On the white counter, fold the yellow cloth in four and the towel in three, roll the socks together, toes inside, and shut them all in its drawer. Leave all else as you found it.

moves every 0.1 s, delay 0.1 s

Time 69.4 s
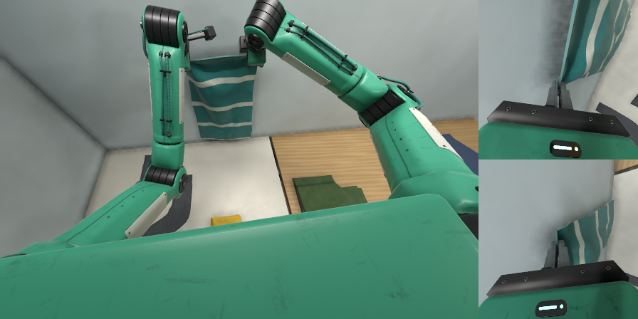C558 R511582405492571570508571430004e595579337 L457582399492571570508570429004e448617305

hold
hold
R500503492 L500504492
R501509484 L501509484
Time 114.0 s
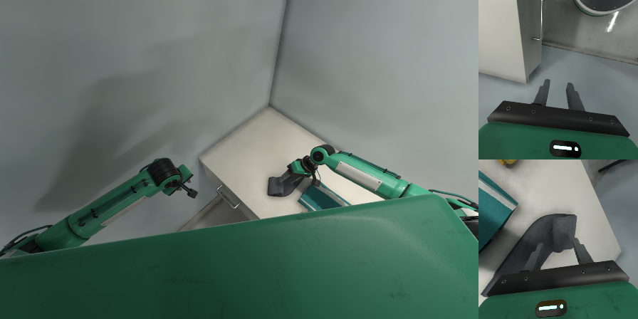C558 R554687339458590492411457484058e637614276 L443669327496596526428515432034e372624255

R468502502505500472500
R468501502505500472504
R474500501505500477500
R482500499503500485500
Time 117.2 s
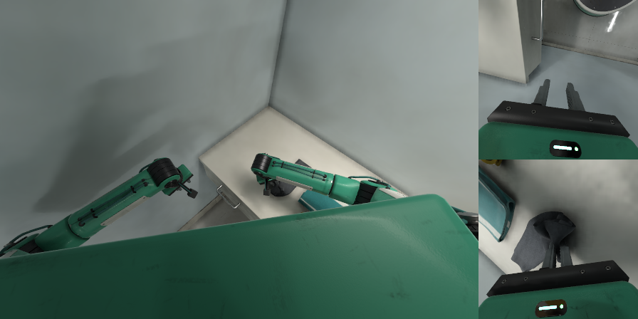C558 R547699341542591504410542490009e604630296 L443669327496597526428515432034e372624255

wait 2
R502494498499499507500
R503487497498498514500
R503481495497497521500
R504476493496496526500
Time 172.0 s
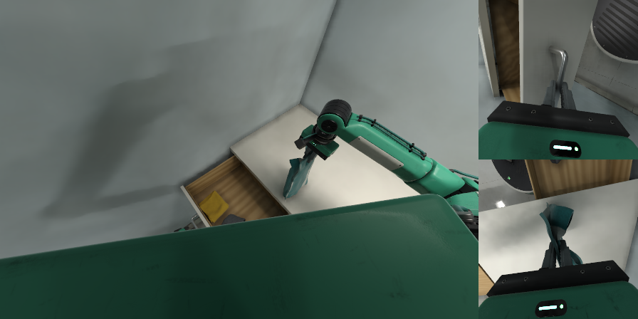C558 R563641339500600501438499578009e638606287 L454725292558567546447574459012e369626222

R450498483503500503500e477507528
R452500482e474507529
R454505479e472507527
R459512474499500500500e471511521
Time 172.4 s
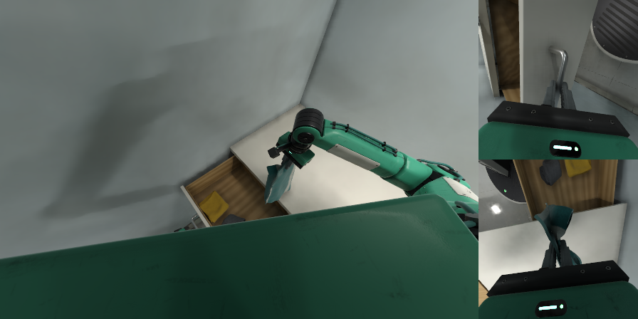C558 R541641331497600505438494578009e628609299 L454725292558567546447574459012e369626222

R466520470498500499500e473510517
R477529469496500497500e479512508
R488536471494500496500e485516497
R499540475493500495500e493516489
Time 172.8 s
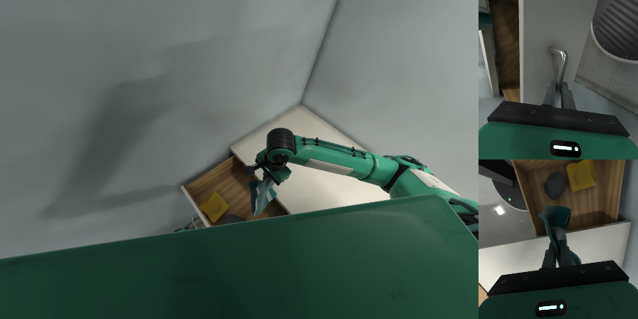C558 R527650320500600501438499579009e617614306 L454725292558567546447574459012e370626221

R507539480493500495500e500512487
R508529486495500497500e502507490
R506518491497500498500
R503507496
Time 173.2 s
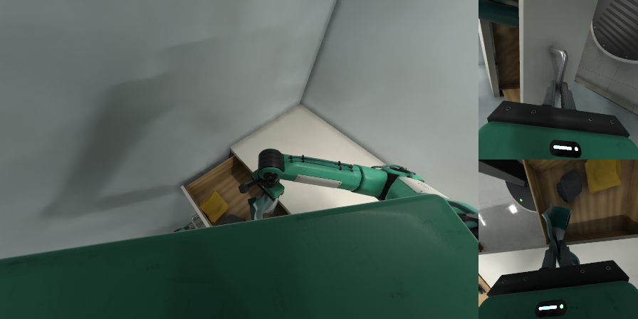C558 R527666311506599492438510578009e615620301 L454725292559567546447574459012e369626222

hold
hold
hold
hold
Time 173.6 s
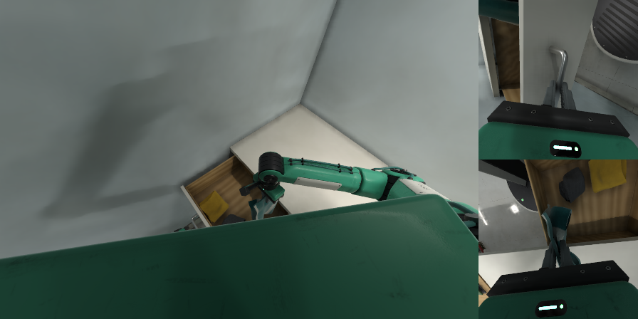C558 R528668310507599491438511578009e616620301 L454725292559567546447574459012e370626222

hold
R501499498499500499500
hold
hold
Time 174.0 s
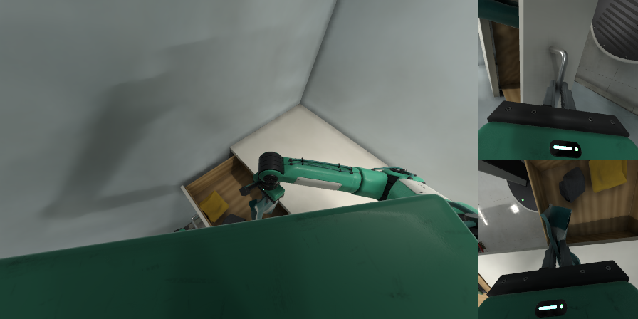C558 R528668310507599491439512578009e616620301 L454725292559567546447574459012e369626222

hold
hold
hold
hold
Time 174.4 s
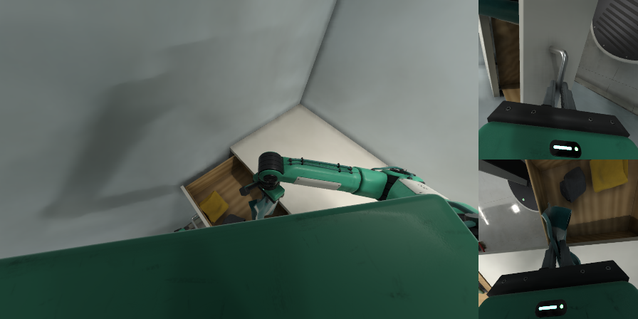C558 R528668310507599490439512578009e615620301 L454725292559567546447574459012e369626222

hold
hold
hold
hold
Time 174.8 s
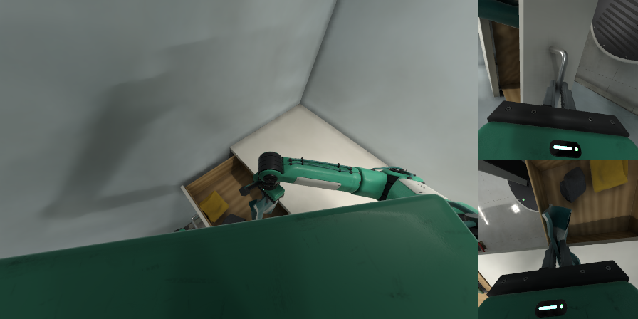C558 R528668310507599490439512578009e615620301 L454725292559567546447574459012e369626222

hold
hold
hold
hold
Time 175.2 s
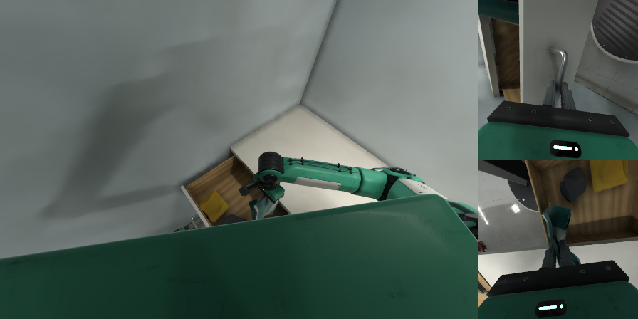C558 R528668310507599490439512578009e615620301 L454725292559567546447574459012e369626222

hold
hold
hold
hold
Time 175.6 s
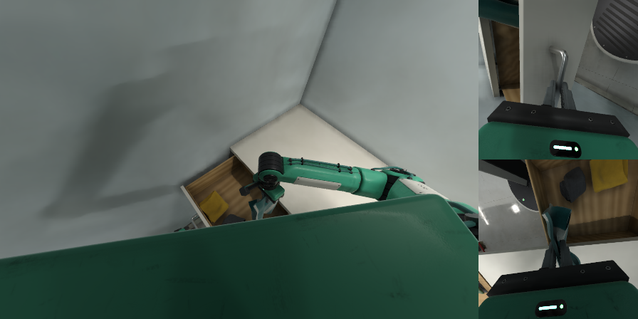C558 R528668310507599490439512578009e615620301 L454725292559567546447574459012e369626222

hold
hold
hold
hold
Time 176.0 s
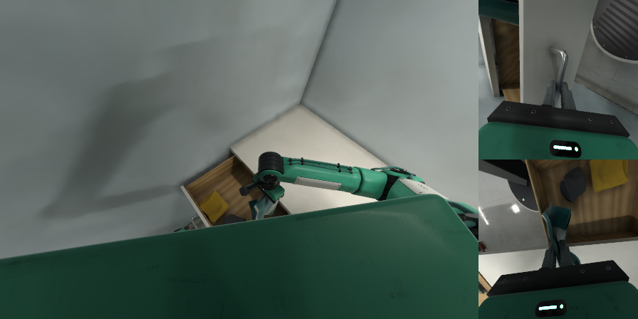C558 R528668310507599490439512578009e615620301 L454725292559567546447574459012e369626222

hold
R503507496499500499500
R507517493498500498500
R510525490496500497500
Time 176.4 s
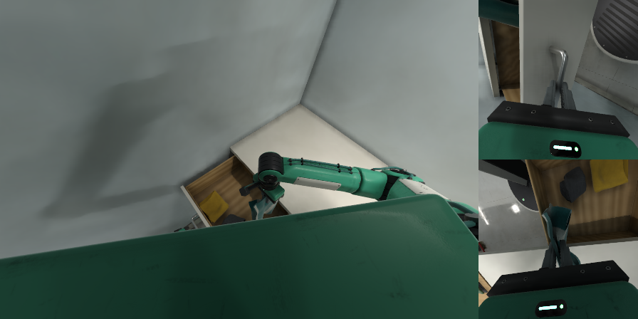C558 R529669310508599490439513578009e616620300 L454725292559567546447574459012e370626222

R510530490495500496500
R503533498495500496500
R494534509495500495500
R487533519494500495500e471511513
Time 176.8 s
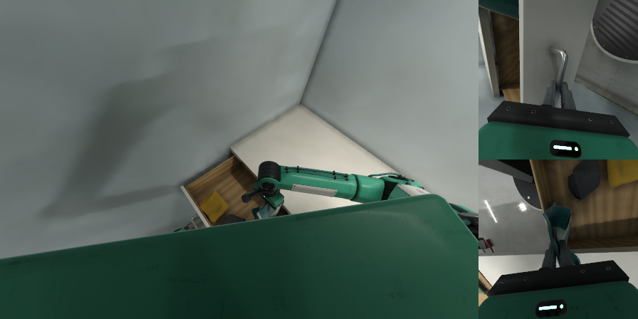C558 R531682307513598483440521577009e615623297 L453725292559567546447574459012e369626222

R482533524494500495500e465510516
R480533526496500496500e463510514
R480534526497500498500e463510512
R480534526e464509510
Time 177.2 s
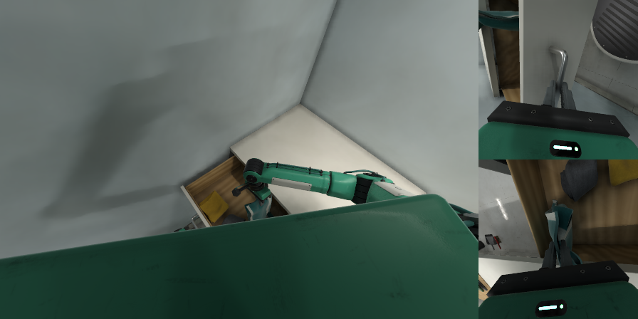C558 R525698317520595475442532575009e600628302 L454725292558567546447574459012e370626221

R480534526e464507508
R480534527e463506508
R480535527502500501500e461506507
R480535527503500502500e460505505
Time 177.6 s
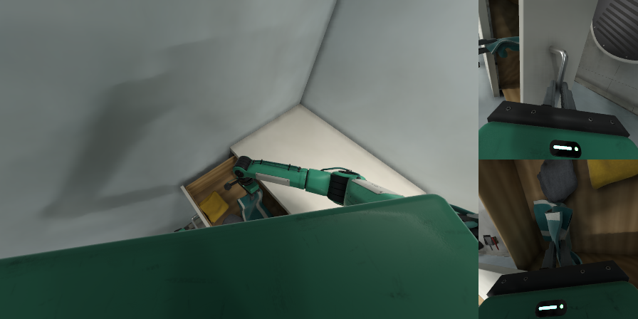C558 R516713329520594473442533574009e584632306 L454725292558567546447574459012e370626222

R480534527504500502500e459503504
R482531525505500503500e462502503
R484529522505500504500
R484527520507500505500
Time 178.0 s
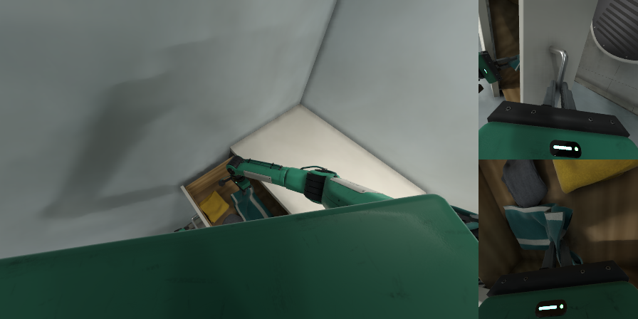C558 R507729341518596477441529575009e567633308 L454725292558567546447574459012e370626221

R484526520508500506500
R487523518507500505500
R490517514506500504516
R494507508505500503500
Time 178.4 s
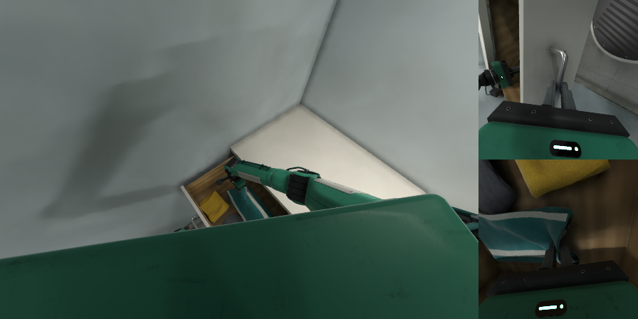C558 R501740349511598485439519577009e552633307 L454725292559567546447574459012e370626221

R498499504503500502538
R500496501
R500495501500500500510
R499490500500500500500
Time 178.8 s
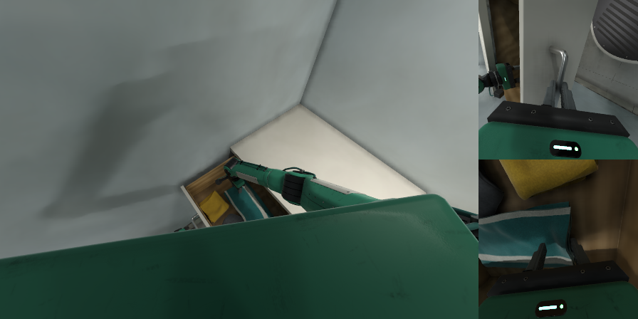C558 R499742352509599489439514578050e550633307 L454725292559567546447574459012e370626222

R499482499501500501500
R498467498502500502500e532497507
R497453496503500502500e540494509
R499445493503500502500e541493508
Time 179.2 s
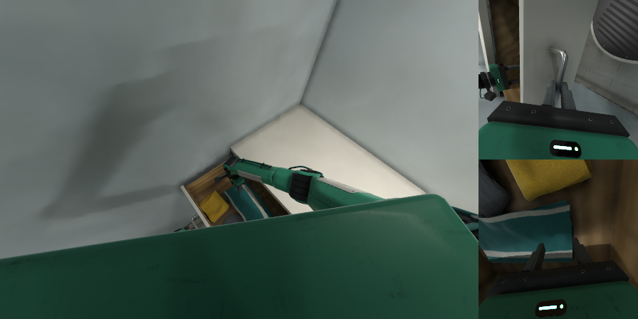C558 R498734352507599491439512578056e559633309 L454725292559567546447574459012e370626222

R503442491502500503500e540492506
R507441489502500503500e538490505
R510441487502500502500e537489504
R514444485503500502500e535489503
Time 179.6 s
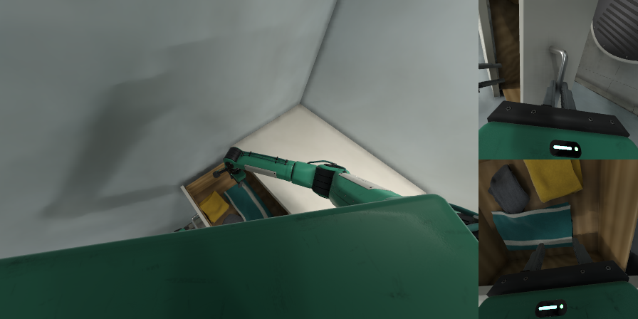C558 R498709348503600496438505579056e577629311 L454725292559567546447574459012e370626222

R519446486503499502500e536487502
R529450488504497501500
R539457491504496501500
R548469493505495501500
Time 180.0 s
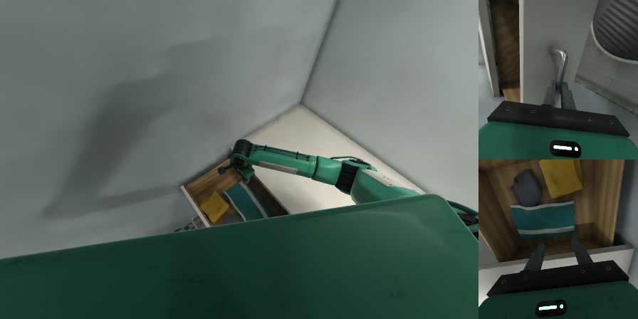C558 R507686343501600502437499577056e594624312 L454725292559567546447574459012e370626222

R555479496506494501500e555477486
R559486498507494500500e556473482
R560489499507494500500e554470478
R559490499506493500500
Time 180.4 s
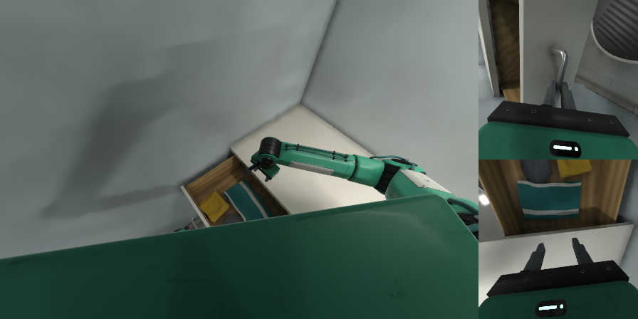C558 R529675341499599511430491571056e618614305 L454725292559567546447574459012e369626222

R559491498506493500500
R557491499507493500500
R554491499507494500500
R541493499505496500500
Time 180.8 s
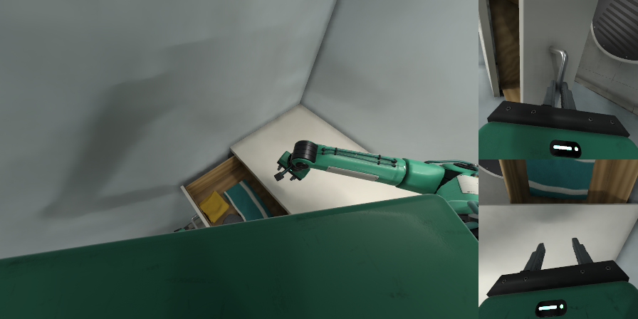C558 R555671341497598521423484562056e640599292 L453725292559567546447574459012e369626222

R526495499503497499500
R512497499
hold
R500500499
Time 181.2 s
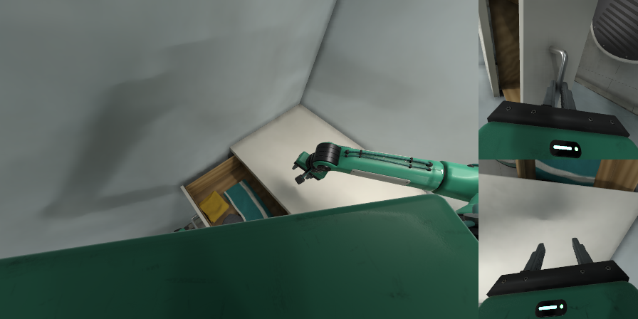C558 R568669341496596526420481557056e648589285 L453725292558567546447574459012e369626222

hold
hold
hold
L505499504
L512499509
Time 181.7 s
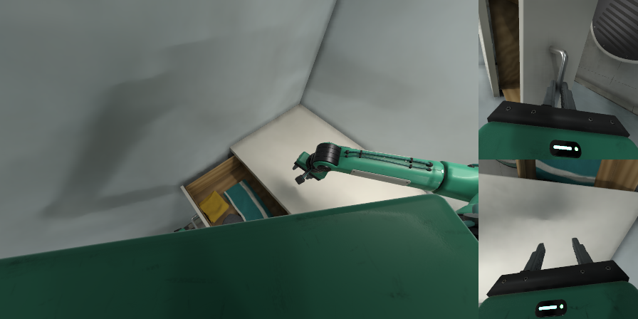C558 R568669340497597526420482558056e648589285 L454725292558567546447574459012e369626222

L523499518
L532498525
L538498529
L539498530
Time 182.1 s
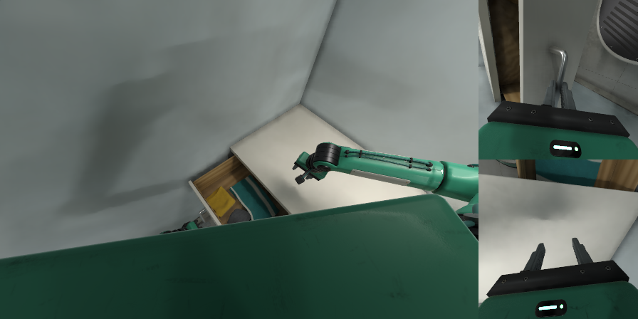C558 R568669341497596526420482558056e648589285 L464725301558567545447574458012e375631225

L539498530
L538498530
L538498530
L538498530
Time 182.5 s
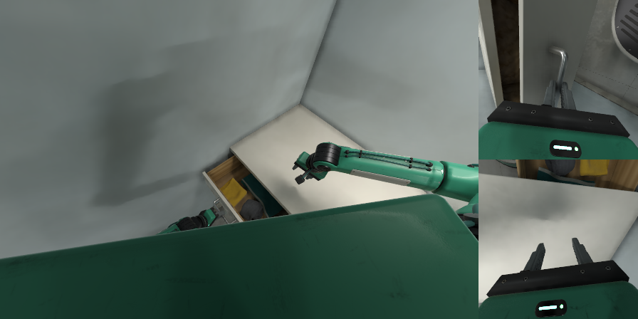C558 R568669341497596526420482558056e648589285 L481725314558568545447574458012e388641233

L537498530e532512525
L537498530e533510526
L537498530e534508527
L537498530e534506527
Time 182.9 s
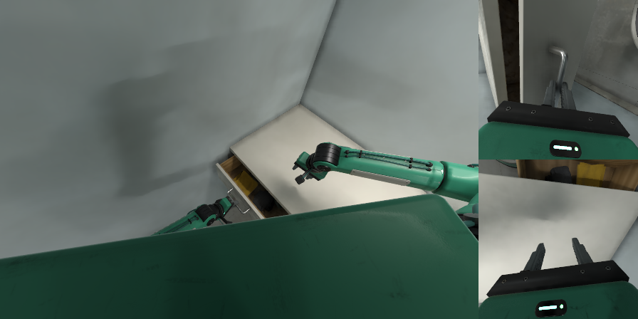C558 R568669341497596526420482558056e648589285 L498725327558568545447574458012e403647244

L534498528e533504526
L530498525501500499500e530501524
L522498518e522500518
L514498512e514499513
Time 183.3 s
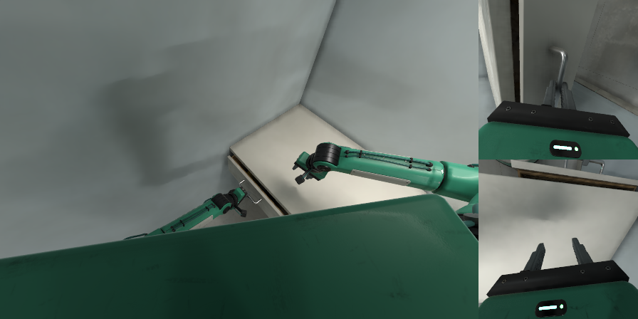C558 R567669340496597526420482558056e648589285 L513725339558567546447574458012e418649255

L508497508e509499509
L506497506e508499507
L506498506e507499507
L506498506e507498507
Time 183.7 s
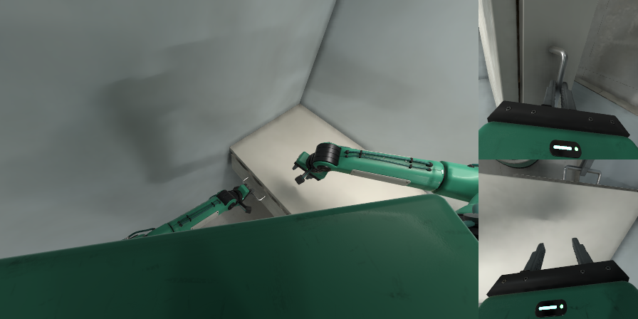C558 R567669340496596526420482558056e648589285 L518725342559567546447574458012e424648259

L504498505501499500500e506498506
L503498504e504499504
L502498503e504500502
L503498503e505500502
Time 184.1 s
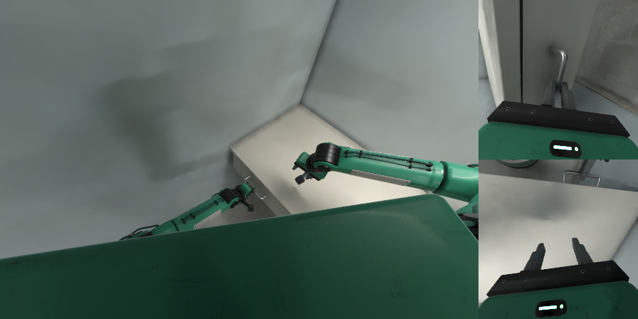C558 R567669340496597526420482558056e648589285 L520725344558567546447574458012e426648262

L504498504e506499503
L505498505e506499504
Le506499504
hold
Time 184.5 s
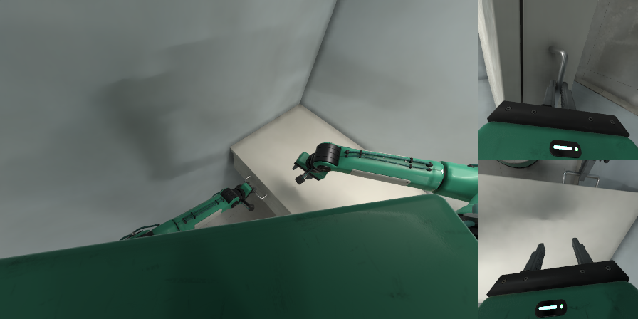C558 R568669341497596526420482558056e648589285 L520725345558568546447574458012e427648263

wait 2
L505497505502500498510
L505496506502500498520
hold
L500499499501500499509
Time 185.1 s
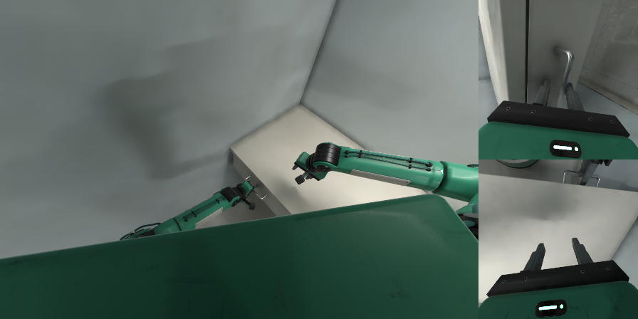C558 R568669340496597526420482558056e648589285 L521724346559566546448575459032e427647263

L497496496
L495494495500500499507
L489489491500500500500
L483482487500500500510
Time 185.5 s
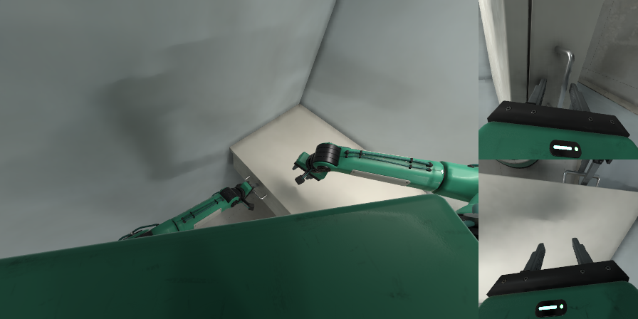C558 R567669340496596526420482558056e648589284 L520723345559566547448575459048e426648262

L477475481
L472469477500500500509
L472469477
L474472479501500500503
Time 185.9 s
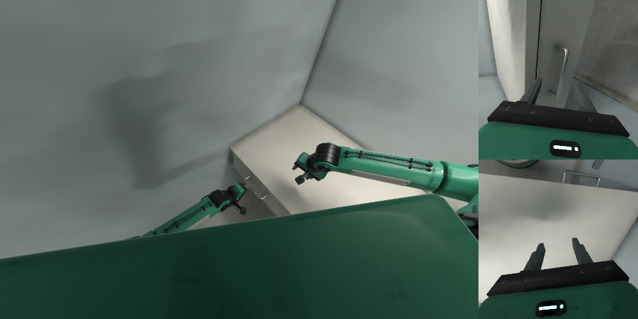C558 R567669340496597526420482558056e648589284 L510711337559566547448575459067e414648252

L481479485
L488486491
L495493495
hold
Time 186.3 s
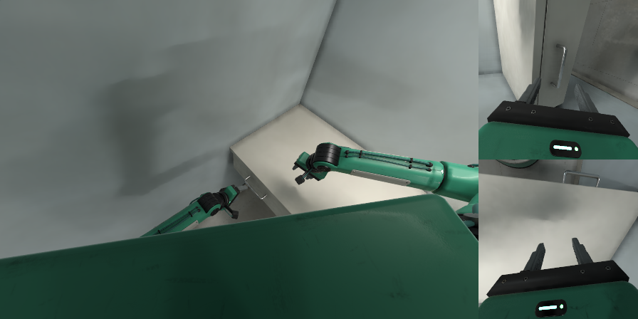C558 R568669340496597526420482558056e648589285 L503704331559566547448575460070e404647244

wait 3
L499500499
L498500499
hold
hold
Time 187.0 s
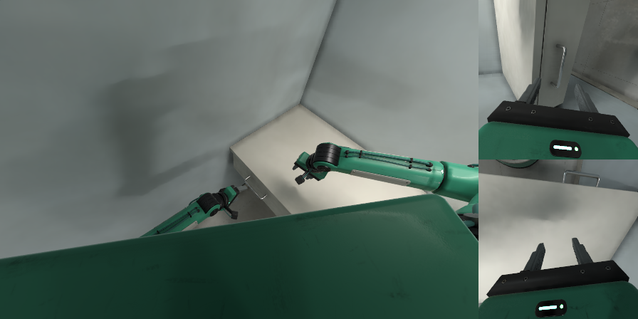C558 R568669340496597526420482558056e648589284 L502704331559566547448575460070e403646244

hold
hold
hold
hold
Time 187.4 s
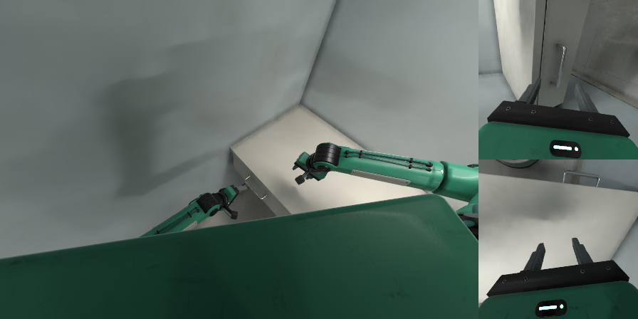C558 R568669340496597526420482558056e648589284 L502704331559566547448575460070e403646244

hold
hold
hold
hold
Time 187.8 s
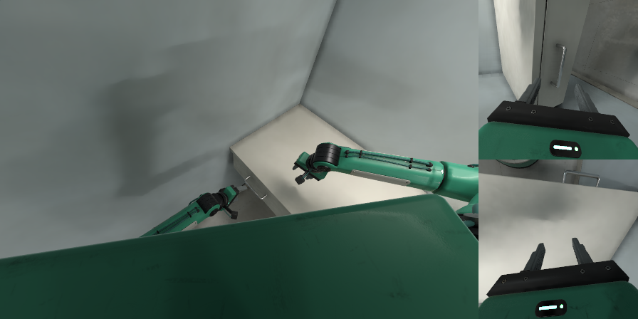C558 R568669340496597526420482558056e648589284 L502704331559566547448575460070e403646244

done
